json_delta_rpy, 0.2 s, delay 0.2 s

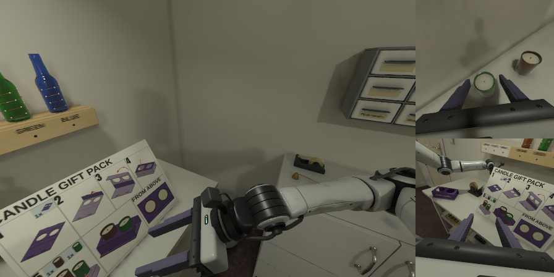R 367 15 998, 30 81 -50, 94 -34 0, 65. L 704 486 867, 70 11 -70, 15 -99 0, 85. Base. Camera 155 -33 1360, 82 -32 -47, -36 -93 0

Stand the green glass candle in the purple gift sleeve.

{"left": {"position": {"x": 0.9, "y": 0.4, "z": -0.5}, "grip": 0.35}}
